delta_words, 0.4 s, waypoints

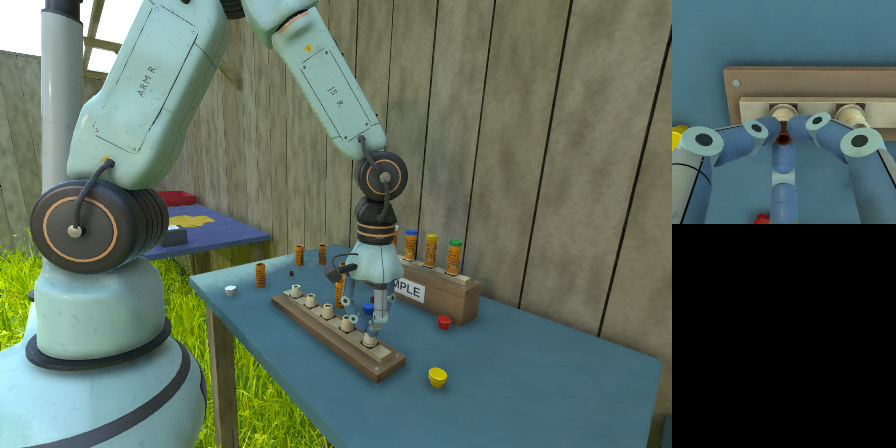R 65 281 470, -1 100 0, -19 0 98, 8, tips 0 -12 146, 10 5 147, -11 6 147. Base. Camera 346, 1 22 97, 100 -2 0

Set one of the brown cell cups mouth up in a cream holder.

R right 1 up 14 tipaway 0 open 14t500492500i506503500m494503500 B500500500
